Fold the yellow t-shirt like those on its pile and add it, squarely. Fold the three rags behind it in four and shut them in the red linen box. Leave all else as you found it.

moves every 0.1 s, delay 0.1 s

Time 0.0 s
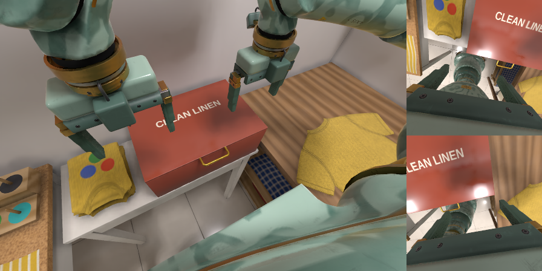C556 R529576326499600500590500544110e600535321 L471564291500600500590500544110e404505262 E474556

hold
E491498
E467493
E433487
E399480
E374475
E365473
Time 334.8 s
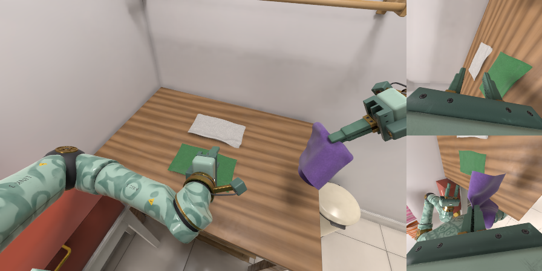C549 R574578314428570497570572503003e627565252 L509605322531541586502590456040e422583297 E506549

B487494578
B487494581
B486493585
B486493587
B486493587
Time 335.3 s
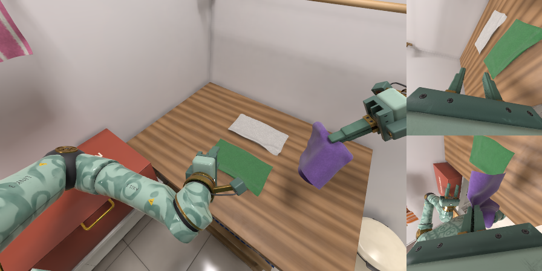C549 R574578314428570497570572503003e627565253 L509605322531541586502590456040e421583296 E506549

B486493587
B485493586
B486493585
B486494583
B487494581
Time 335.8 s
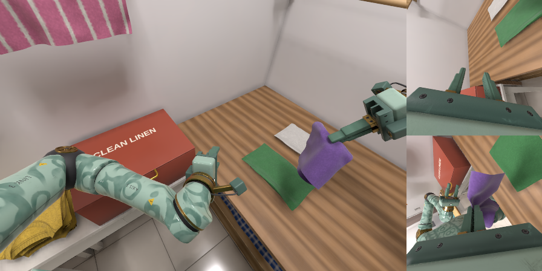C549 R574578315428570497570572503003e627565253 L510605323531541586502590457040e421583297 E506549

B487494577
B488494573
B489495568
B490495563
B490496557
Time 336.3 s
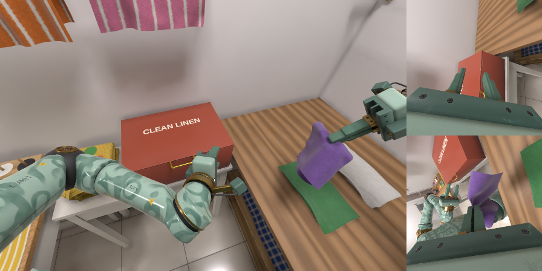C549 R574578315428570497570572503003e628565252 L509605323531541586502590456040e422583297 E506549

B491496550
B493497543
B494497535
L500500500 B495498528
B497499520
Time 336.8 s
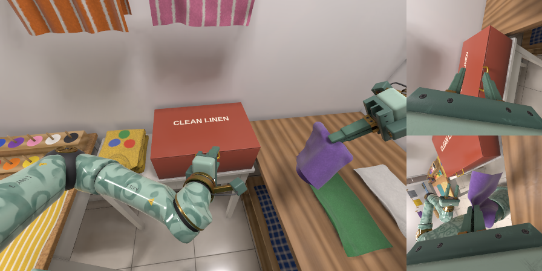C549 R574578314428570497570572503003e628565250 L509605322531541586502590456040e424583299 E506549

B498499512
hold
hold
hold
hold
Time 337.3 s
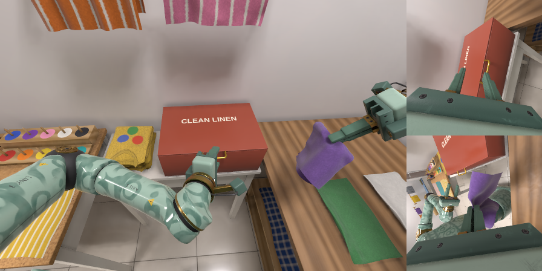C549 R574578315428570497570572503003e628565250 L509605322531541586502590456040e424583299 E506549

hold
E499498
E493484
E484461
E477443
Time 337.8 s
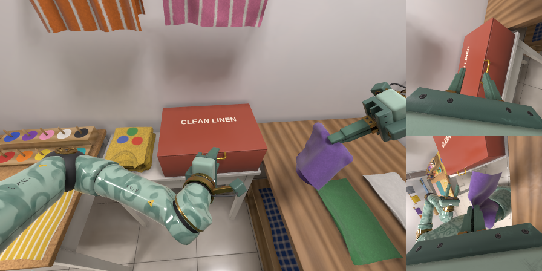C547 R573579315428570496570572504003e628565251 L508606322530541586502590456040e423584298 E505547

E478444
hold
hold
hold
hold
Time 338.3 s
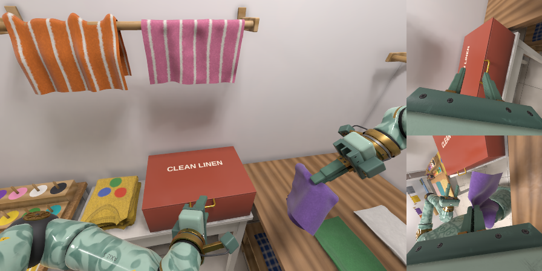C535 R566583319429570490569572510003e626570260 L501610321523541588506590457040e417588289 E500535

hold
hold
hold
hold
L500501500
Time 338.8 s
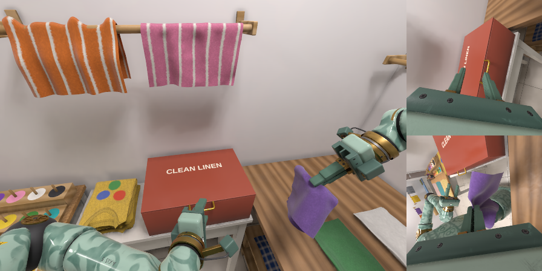C535 R566584319429570490569572510003e626570260 L500610321522541588506590457040e417588289 E500534

L498509500
L496518500500499500500
L495522502
L496522504500499500500
L497520505e499499500
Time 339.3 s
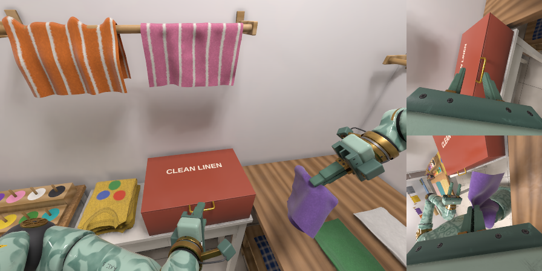C535 R566583319429570490569572510003e626570260 L499617322521541589506590457040e416590288 E500534

L497517506500499500500e500498501
L498515507e501498502
L498513508
L500511511
L501509514
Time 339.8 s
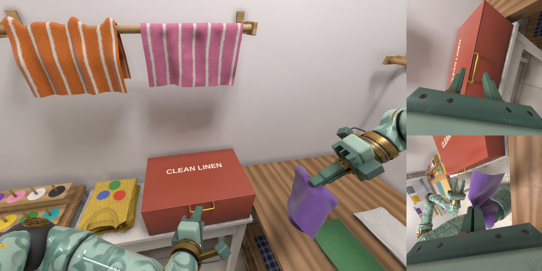C535 R566584319429570490569572510003e626570260 L498626325520541589507590457040e416589289 E500534

L504508516
L505506517
L503503511
L501500504
hold
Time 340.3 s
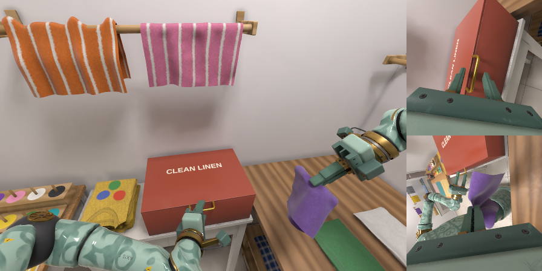C535 R566584319429570490569572510003e626570260 L500629333520541589507590457040e418587290 E500534

hold
hold
L500500500500499500500
L499500499
hold
hold
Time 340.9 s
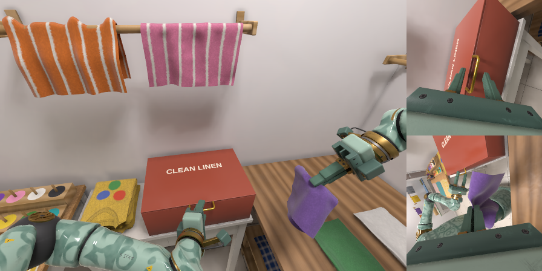C535 R566583319429570490569572510003e626570260 L499629333520541589507590457040e419588290 E500534

hold
L500499499500500500496
hold
L500500500500500500496
L500500500
L500499500500500500496
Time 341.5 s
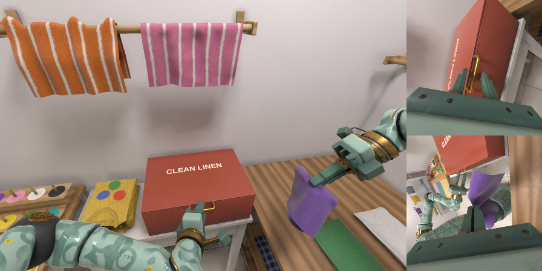C535 R566583319429570490569572510003e626570260 L499629333520541589507590457032e419588290 E500534

hold
L500500500500500500496
L500500499
L500500499500500500496
hold
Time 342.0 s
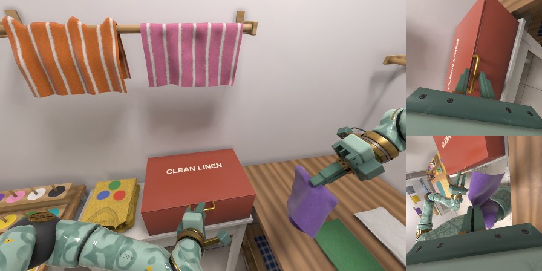C535 R566583319429570490569572510003e626570260 L500629333520541589507590457020e419588290 E500534

L500499500500500500496
hold
L500499500500500500496
hold
L499500499500500500497
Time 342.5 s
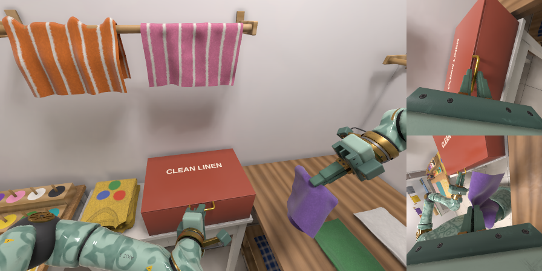C535 R566583319429570490569572510003e626570260 L500629333520541589507590457012e419588290 E500534

hold
L500499500500500500497
hold
L500499500
hold
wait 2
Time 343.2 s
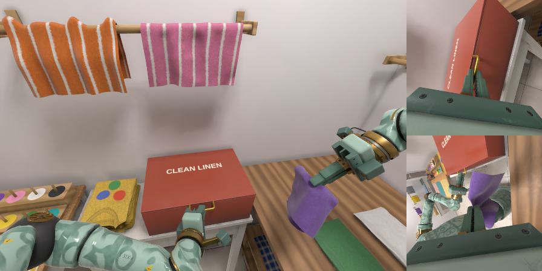C535 R566583319429570490569572510003e626570260 L499629333520541589507590457007e419588290 E500534

hold
L500490500501500500500e499494504
L500480501502501500500
L500475502503501500500
L500475502
L500475503502500501500
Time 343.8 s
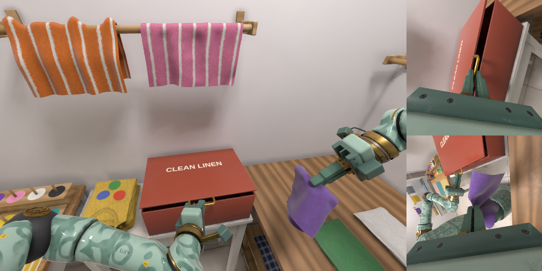C535 R566583319429570490569572510003e626570260 L499621333520539590507591459007e417585292 E500534

L500475504503500501500
L499476505e499489506
L499475506503500500500
L499475507
L499476507503500500500
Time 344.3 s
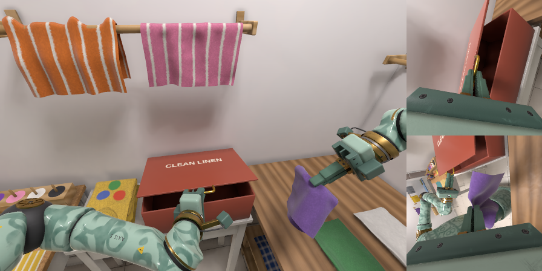C535 R566583319429570490569572510003e626570260 L499608336519536591506592462007e416580294 E500534

L499476508
L499477509503500500500e498487506
L499477509503500500500
L499477510503500501500
L498477511503500500500
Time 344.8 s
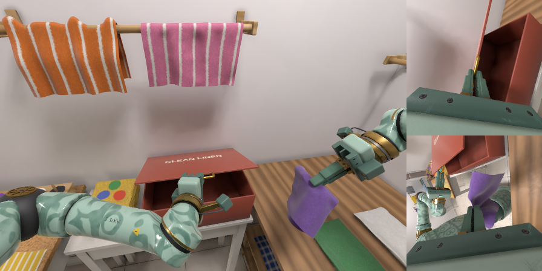C535 R566583319429570490569572510003e626570260 L498598340519533592506594465007e415575296 E500534

L498478512504500500500
L498478512504500500500
L498479513504500500500e498485505
L498479514504500500500e498484505
L498480513504500500500e498487503
